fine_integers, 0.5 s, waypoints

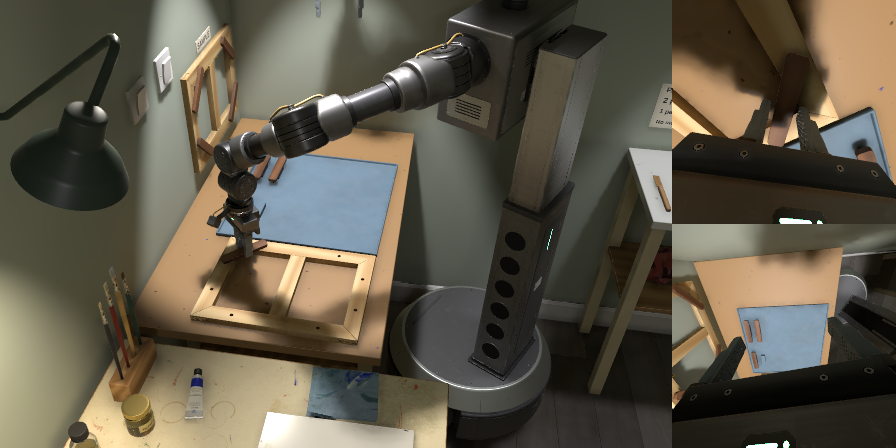R 571 31 452, 0 0 -100, -79 -61 0, 110. L 404 630 37, 0 0 -100, 96 -29 0, 36. Base. Camera -615 1512 1163, 49 -61 -62, -78 -63 1
57051,3119,45166,-28207,13819,-32,11000,40404,62971,3690,-25174,-18732,-11,3572,0,0,0

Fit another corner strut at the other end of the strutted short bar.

57051,3112,45164,-28207,13817,-34,11000,46268,57588,7975,-22163,-22256,11,3572,-2,1,3
